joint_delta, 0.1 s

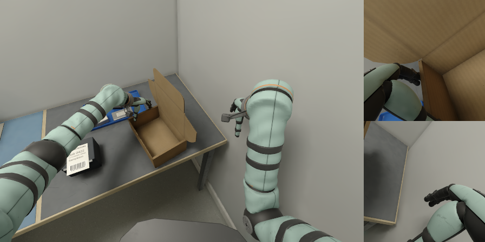R joints 29 -7 -5 125 48 -149 67, 447 -136 246, 0 0 -100, 100 0 0, 81, tips 13 -10 103, 18 89 104, 3 90 105. L joints 46 33 -31 58 78 -61 -6, 613 231 70, 0 0 -100, -82 57 0, 81, tips 13 11 103, 18 -89 104, 3 -90 105. Torso joints 314. Base. Camera 102 7 656, 63 5 -78, 7 -100 0

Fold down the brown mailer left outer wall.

R500499500501500499500500 L553456507392564489359500t500500500i500500500 B500500500
